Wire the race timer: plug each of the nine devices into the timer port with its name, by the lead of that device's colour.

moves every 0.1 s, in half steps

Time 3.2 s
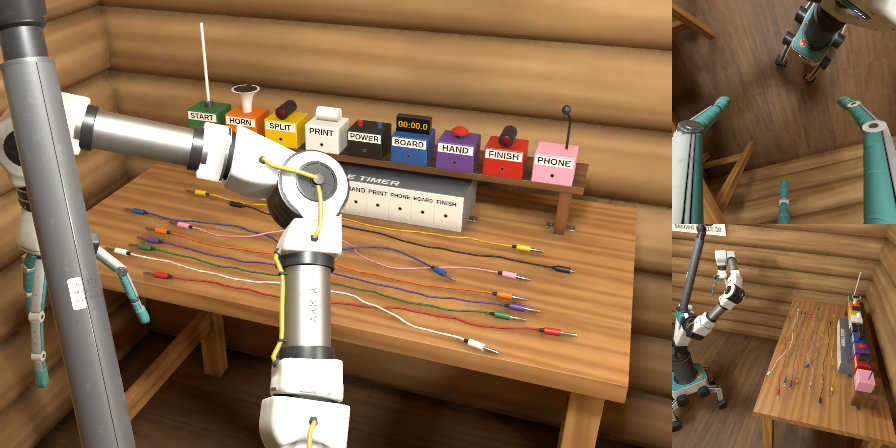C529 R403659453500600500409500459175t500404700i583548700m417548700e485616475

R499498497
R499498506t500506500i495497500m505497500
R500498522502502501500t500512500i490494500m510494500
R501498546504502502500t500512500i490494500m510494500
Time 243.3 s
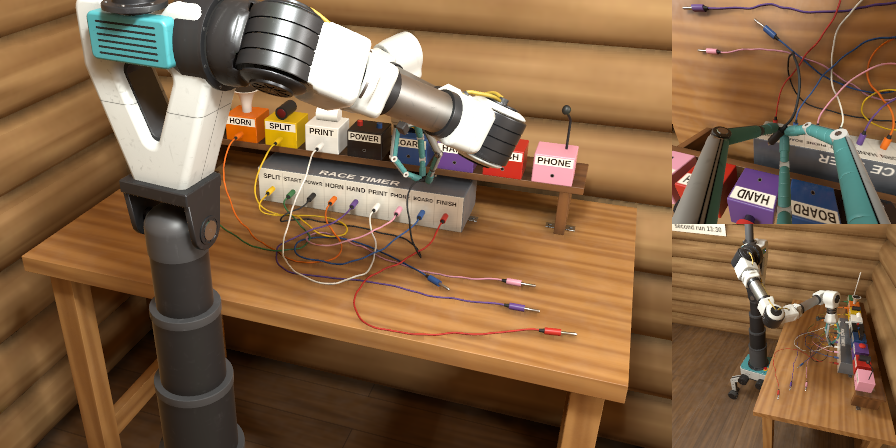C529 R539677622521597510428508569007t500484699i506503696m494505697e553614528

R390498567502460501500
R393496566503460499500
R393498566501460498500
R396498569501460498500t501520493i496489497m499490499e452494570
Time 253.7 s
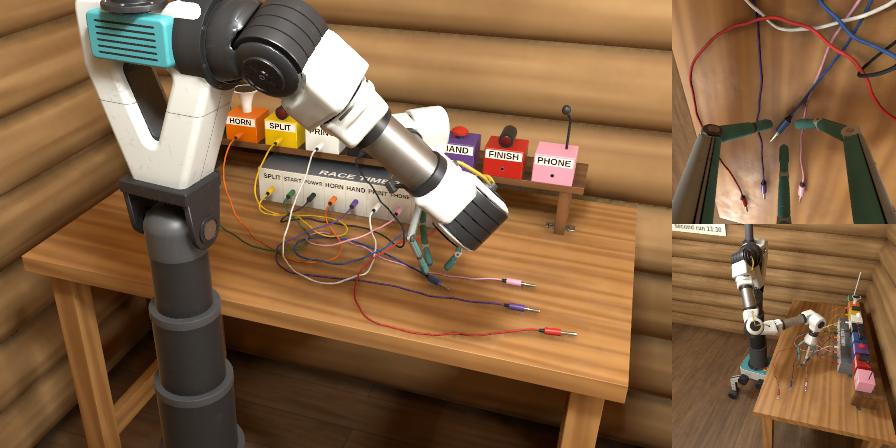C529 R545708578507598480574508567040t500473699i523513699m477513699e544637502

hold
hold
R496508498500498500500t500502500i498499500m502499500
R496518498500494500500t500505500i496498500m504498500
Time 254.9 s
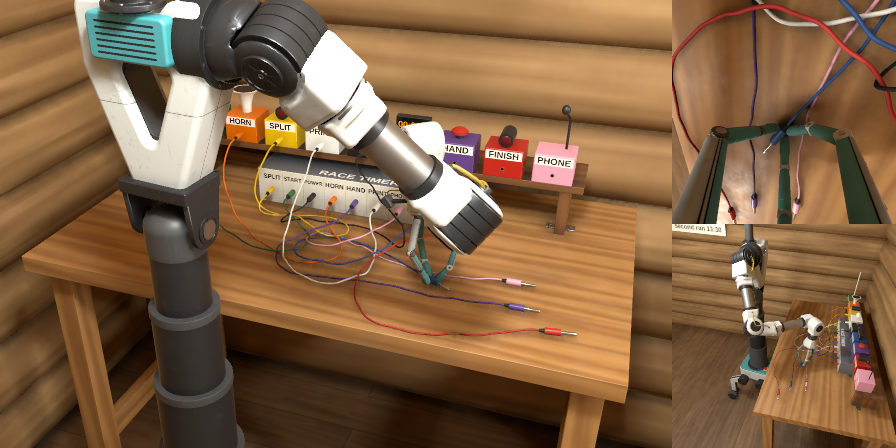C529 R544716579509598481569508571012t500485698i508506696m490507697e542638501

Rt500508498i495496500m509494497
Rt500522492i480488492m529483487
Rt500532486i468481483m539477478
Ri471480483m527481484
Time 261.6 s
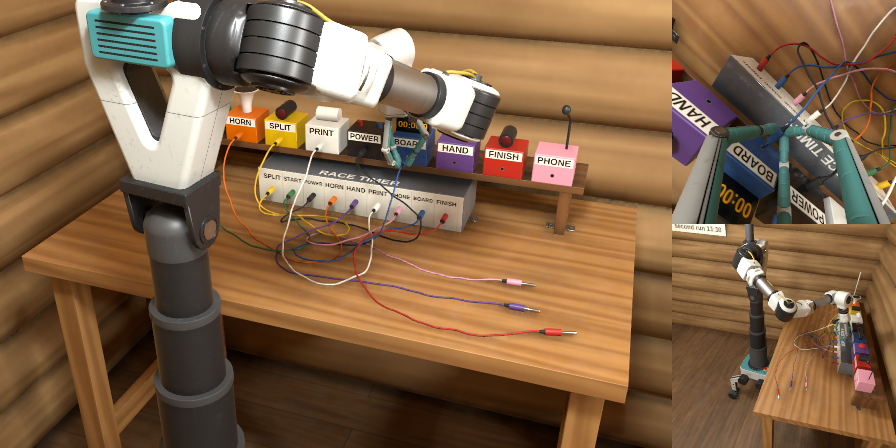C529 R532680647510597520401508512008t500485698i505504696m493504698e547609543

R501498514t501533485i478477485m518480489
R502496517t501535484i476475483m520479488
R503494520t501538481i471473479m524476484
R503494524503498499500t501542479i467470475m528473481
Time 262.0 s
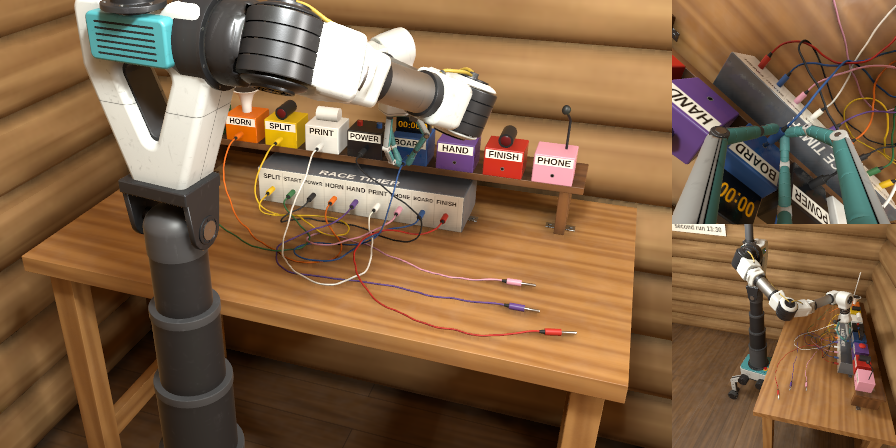C529 R532680649510597520401508512006t500486697i504505696m494505697e546609545

R502496522505498498500t501542478i466469473m530472479
R501494523509498496500t501539481m528472480
R504496527511500497500t501539481i466468473
R505494530511500497500t500538482i462476474m540475472
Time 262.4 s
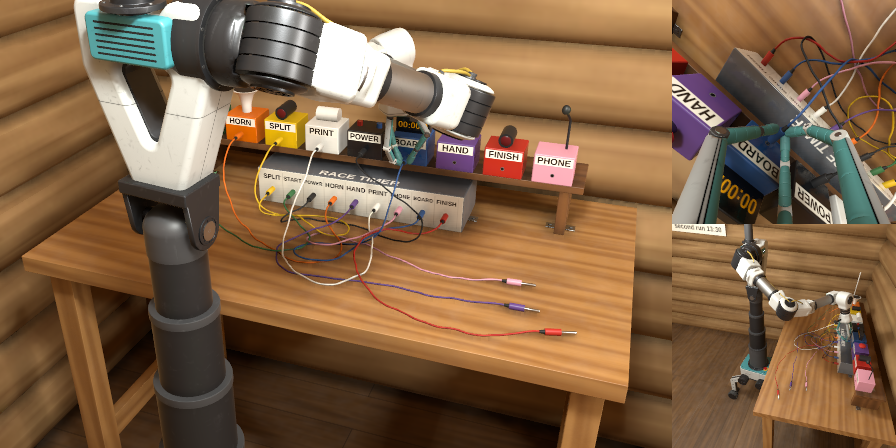C529 R533680651512597523401509512005t500486697i504504695m495504697e545609546

R504496527508500497500
R500494525508498497500
hold
R500494522505498498500
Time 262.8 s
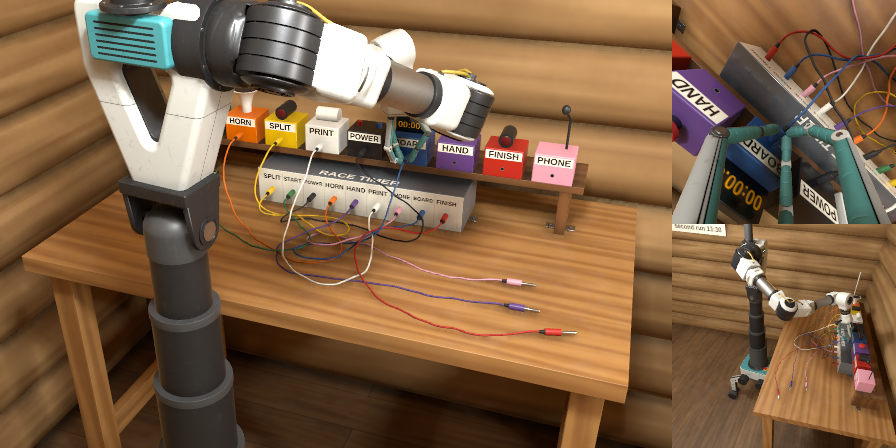C529 R534680652513596525401510513006t500487697i505506695m497506696e545610546

hold
hold
R498496512505496498500
R495498504507494499500
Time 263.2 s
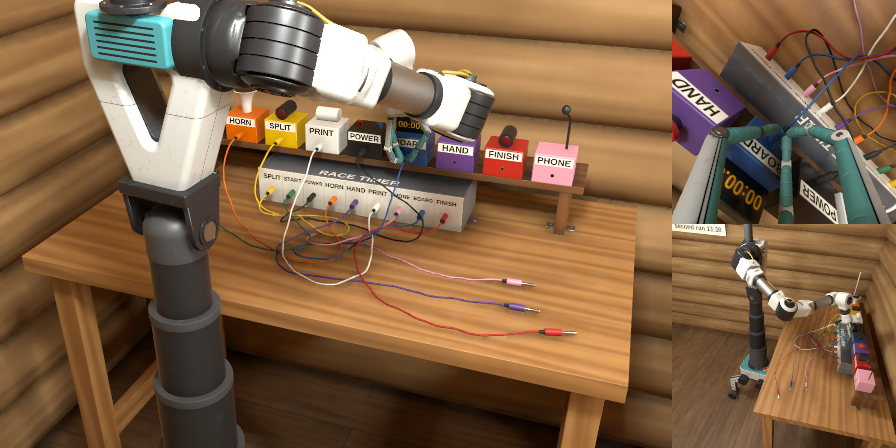C529 R534680652513596526401510512006t500487697i505506695m497506696e545610546

R496500495516490495500
R493500487522486493500t500528488i470480483m530479481
R493500487519488494500t500510497i490493496m511493495
R493498492511492497500t500500499i502501501m501501500
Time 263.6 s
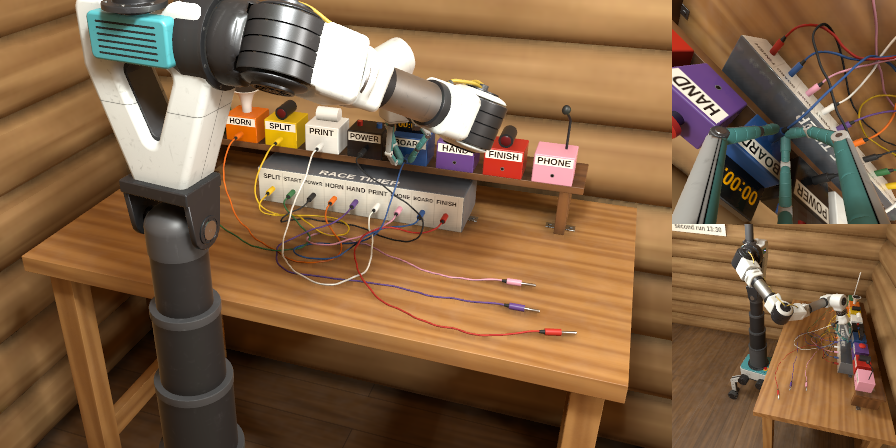C529 R534680652514592536401512507007t500485697i503506695m495506697e549612538

R494498495t500499500i503501501m501501500
Rt500500499i503501500m500501499
Rt500500499i503501500m499501499
Rt500496500i506503501m495503500
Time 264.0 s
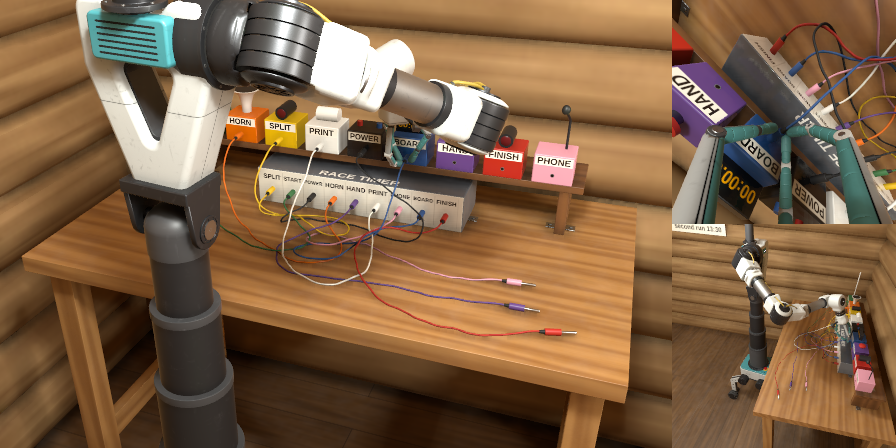C529 R533680651514592537401512506013t500482697i508508696m494507697e550612537

Rt500493502i509503503m489504502
Rt500493502i509503503m489503502
Rt500498502i507502502m492502502
Rt500501501i504501501m496501501
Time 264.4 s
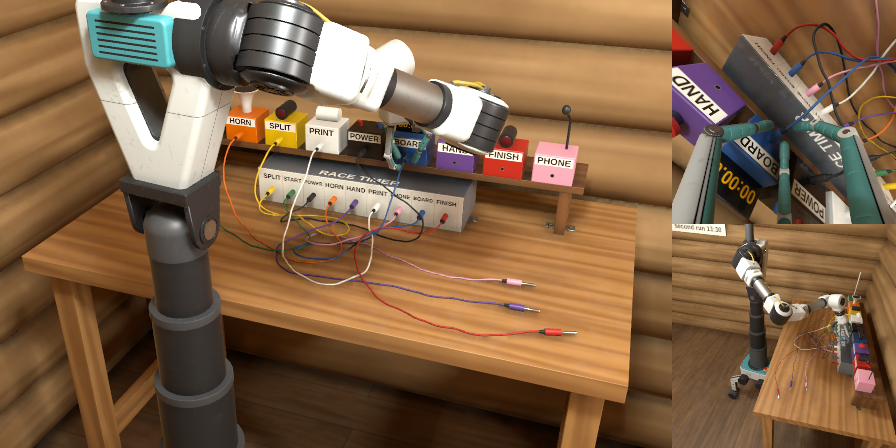C529 R533680651514592537401512506032t500476699i518511699m482511699e550612536

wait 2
Ri501500500
Rm499500500
hold
R496496498t500497500i503501500m497501500
R492486489i503502500m497502500
R490474477500502500500t500497500
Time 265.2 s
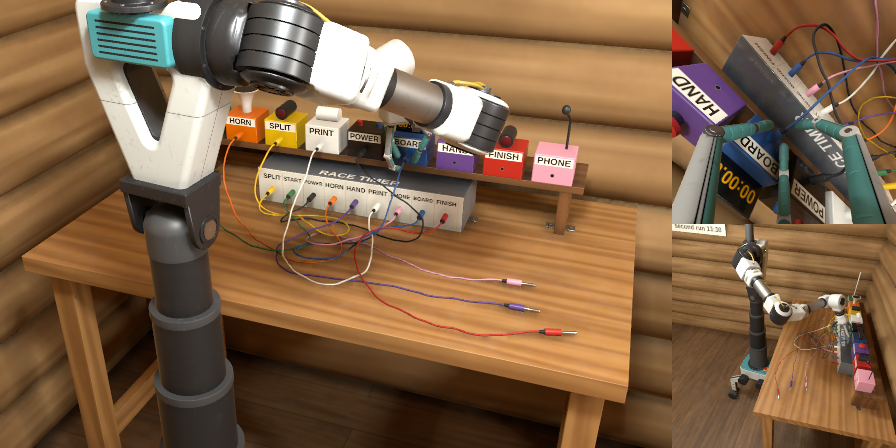C529 R533680651514592537401512506037t500475700i522512699m478512699e550612536

R491462457500512500500
R494458438499522502500
R502462422498532504500
R509472414497538505500
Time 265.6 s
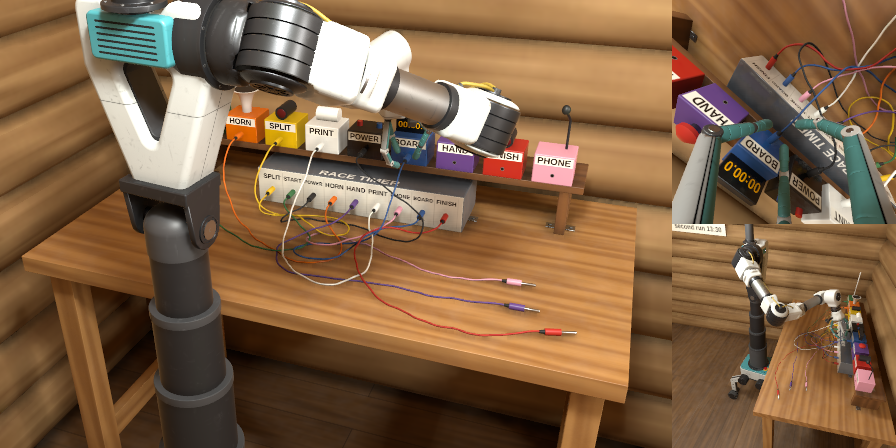C529 R533673641517592536402511517040t500473700i522513699m477513699e554612530

R517486412495542504500
R524494411495544504500
R529504411495546504500
R534506414497546505500
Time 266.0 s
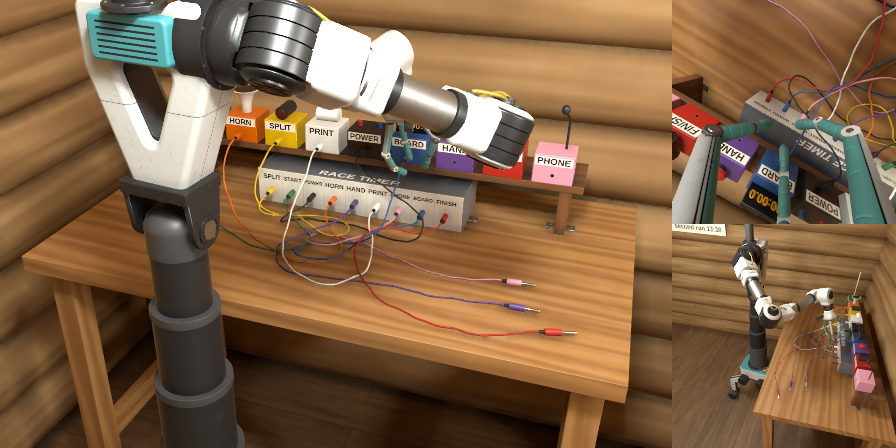C529 R537672625523593529410509542040t500473700i522513699m477513699e557612521

R538514418497546505500
R544518424497544505500
R550524427495544504500
R552528430495544506500
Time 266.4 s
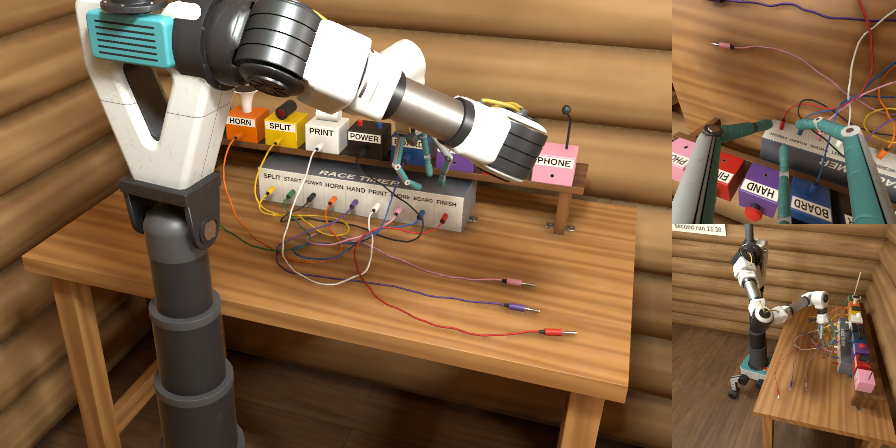C529 R545675611526594520424507565040t500473700i522513699m477513699e559613511

R557530435497546505500
R558534440497544505500
R561536444497544505500
R565538446495544504500
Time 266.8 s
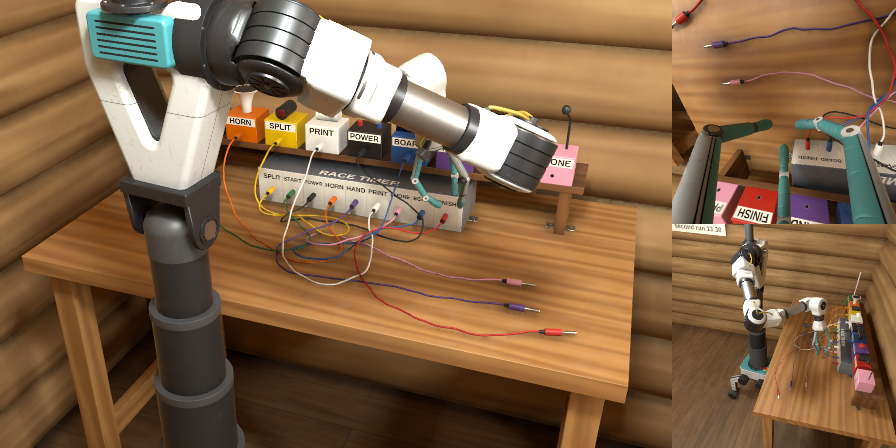C529 R556682599527596511445506583040t500473700i522513699m477513699e561613503

R565538446495546504500
R565538446497546505500
R564540448497544505500
R564542448498544504500
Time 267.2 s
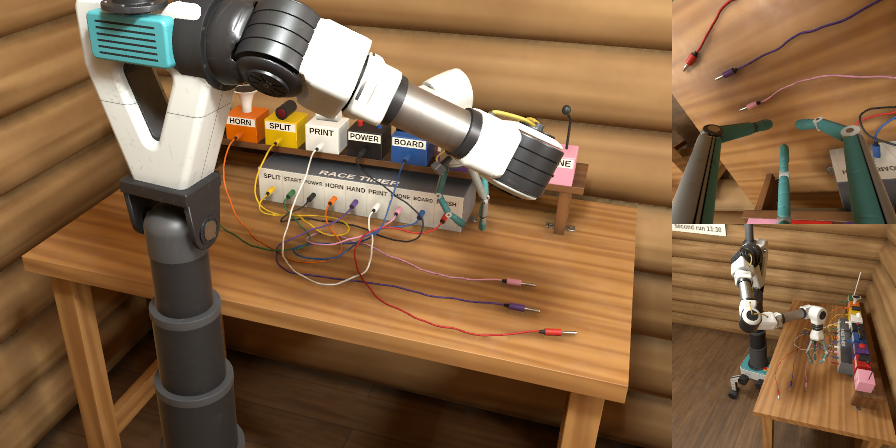C529 R568689589525597502470506595040t500473700i522513699m477513699e561613497

R561546448498544504500
R560550450498544504500
R555556455497544505500
R548558460497542505500e495508497
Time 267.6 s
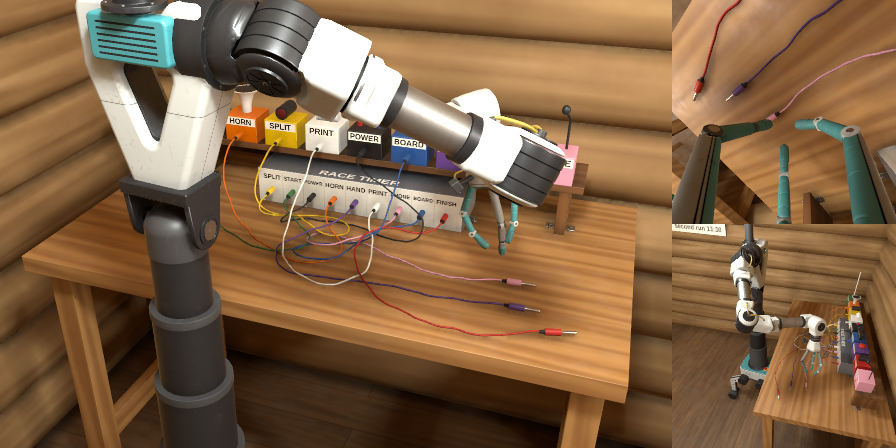C529 R579699580522597494496507600040t500473700i522513699m477513699e561614493

R537556468498534504500e495508502
R526546475499522502500
R515530485500512500500
hold
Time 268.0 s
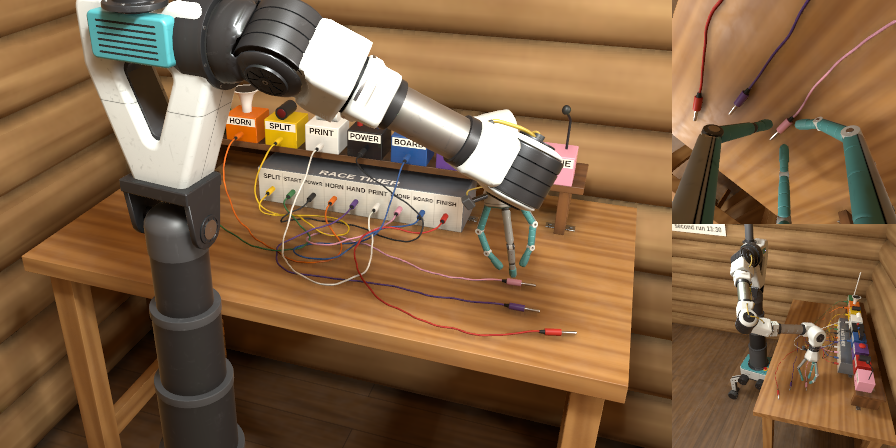C529 R585708575518598489512508599040t500473700i522513699m477513699e560616493

hold
hold
hold
hold
R496506500t500505500i496497500m504497500
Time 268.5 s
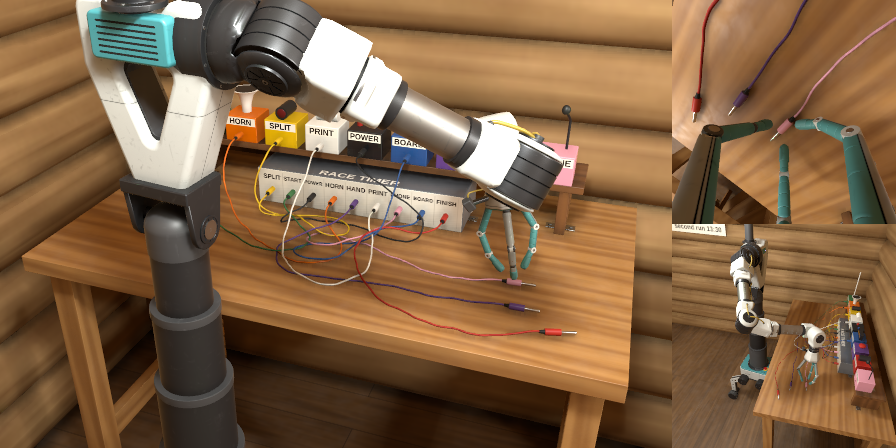C529 R585708575518598489513508599040t500474700i522513699m478513699e560616493

R493516501
R493526501498502499500t500505500i496498500m504498500
R495530502t500504499i496498499m504498499
R495530502t500514496i484491495m516491495
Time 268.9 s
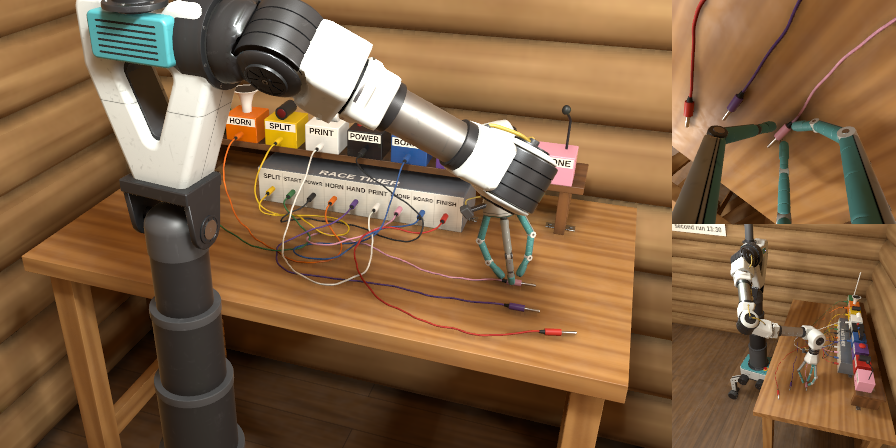C529 R584713575518598489514509599025t500481699i516510699m484510699e559618495

R495526502501502498500t500503499i497498499m503498499
R496520498t500496502i504502502m496502502
R496516498i509505503m491504503
R498512499t500496501i507504503m496502501
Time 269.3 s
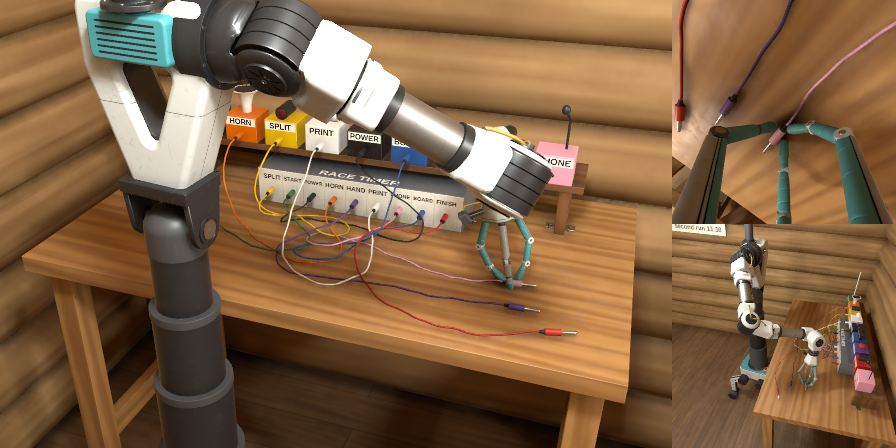C529 R584716575519598489515508599021t500481700i511506696m483510699e557620496

Rt500503500i504503504m502499501
Rt500505500i502502504m504498500
Rm504498500
Rt500506500i501501503m505497500
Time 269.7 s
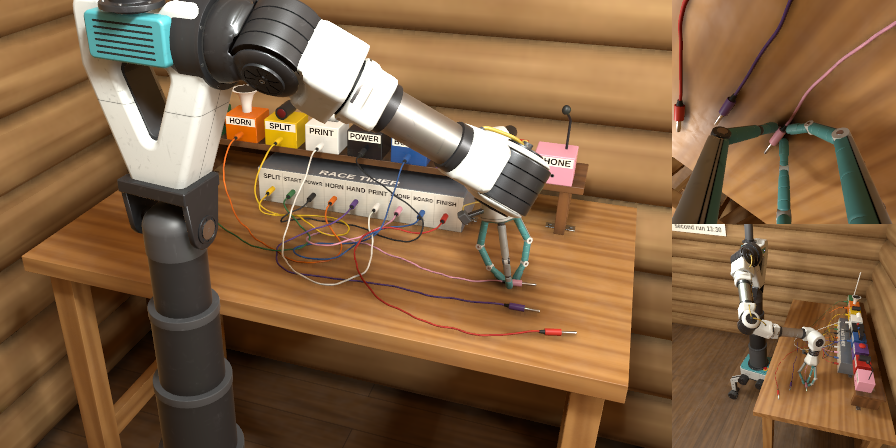C529 R584716576519598489515508599016t500483700i510505697m487508700e557620496

Rt500501500i505503503m505497500
Rt500501499m505497500
Rt500509497i495498500m508495497
Rt500522492i481490492m521487489
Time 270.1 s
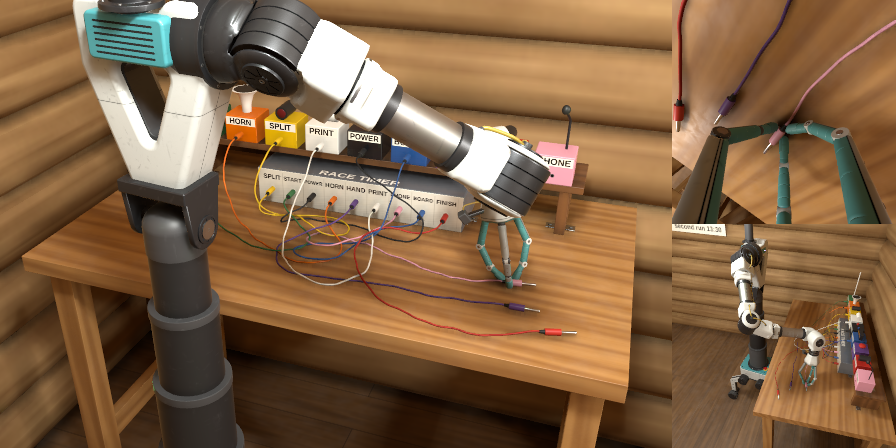C529 R584716576519598489515508599011t500484699i508504697m491506699e557620496

Rt500533486i467483484m535480480
Rt500534485i469479481m534478479
Rt500532486i471478482m530477481
R496508498t500531487i472477482m529476482
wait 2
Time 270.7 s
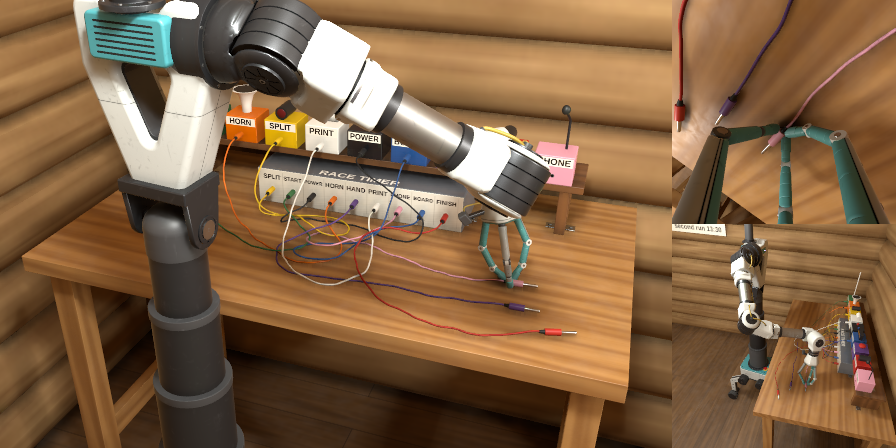C529 R584716575519597489515509599006t500486698i504505696m495506697e557620496

R496492498t500528489i476478485m525478485
R496476498500496500500t500526490i479479487m522479487
R496452498500486500500t500524491i481480488m520480488
R497432496500474500500t500518494i490486494m510485494
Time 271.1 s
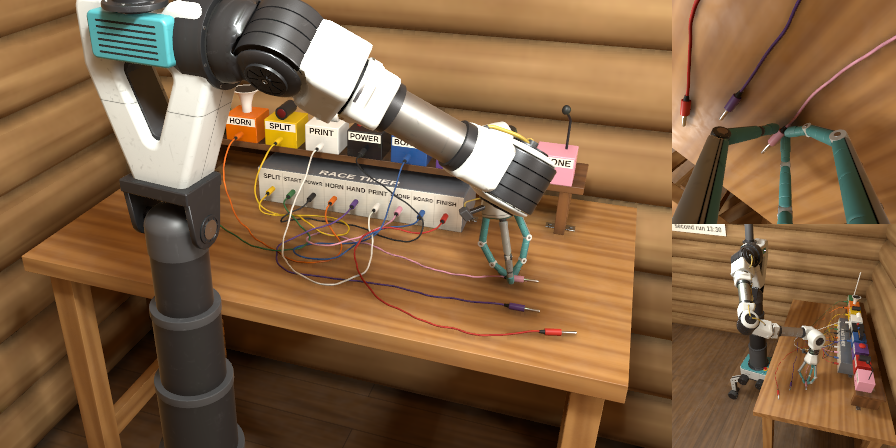C529 R584712575520598489510509599006t500485698i504504696m495506697e558619495

R496424495500464500500t500516495i492487495m508487496
R496424498500458500500i493487495m507488496
R499426502500454500500
R501428503500454500500t500519494i494488496m506488496
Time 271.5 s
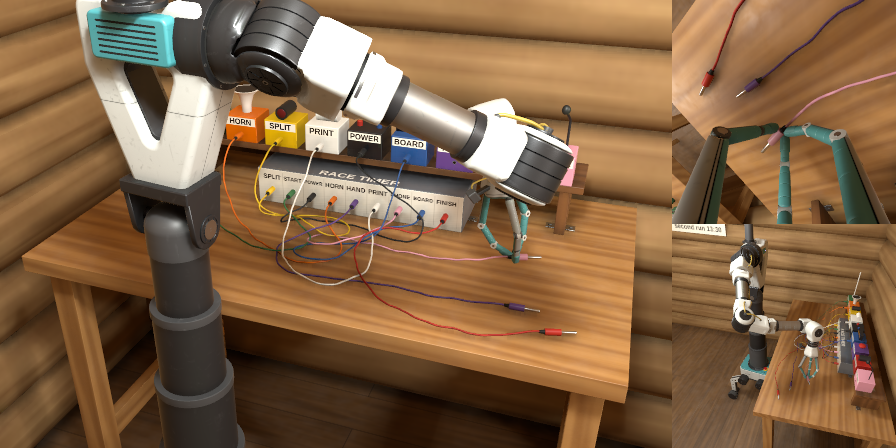C529 R584699575522597495484509598007t500485699i505504696m494505698e562612490

R504428505500456500500
R507430508501456498500t500518494i494487496m505488496
R512432515501456498500
R517436520500454500500
